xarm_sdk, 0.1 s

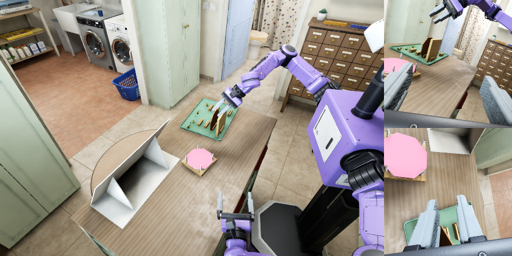R 580 -115 239, 64 21 -74, 77 -27 58, 26. L 467 285 163, 8 -100 6, -99 -7 13, 94. Base. Camera 542 710 868, 14 -73 -67, -98 -19 -1
right.set_servo_cartesian([579.6, -114.6, 239.1, 141.7, -19.7, 85.4])
right.set_gripper_position(238)
left.set_servo_cartesian([467.3, 284.7, 162.9, 64.3, -81.7, 29.9])
left.set_gripper_position(850)
base.move(0.0, 0.0, 0.0)

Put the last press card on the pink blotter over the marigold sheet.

right.set_servo_cartesian([585.1, -160.5, 228.7, 153.5, -23.1, 82.6])
right.set_gripper_position(274)
left.set_servo_cartesian([467.5, 284.9, 162.7, 64.4, -81.7, 29.8])
base.move(0.0, 0.1, 0.0)
